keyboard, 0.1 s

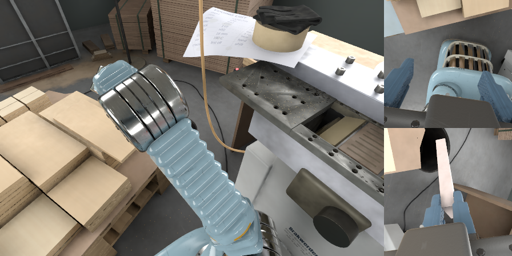R -165 494 602, 27 77 58, 26 -64 72, 17. L -423 266 178, 0 100 0, 83 0 56, 94. Camera 870, 0 73 69, 100 0 0

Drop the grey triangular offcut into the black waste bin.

R> f19 w14 k1 j1 x17
